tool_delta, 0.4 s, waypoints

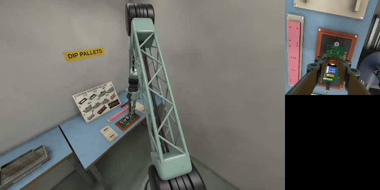R -117 716 757, -12 98 -14, 78 1 -63, 28. Base. Camera 804, 0 56 83, 100 0 0

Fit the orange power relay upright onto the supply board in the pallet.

R511504535500501504496 B500500500
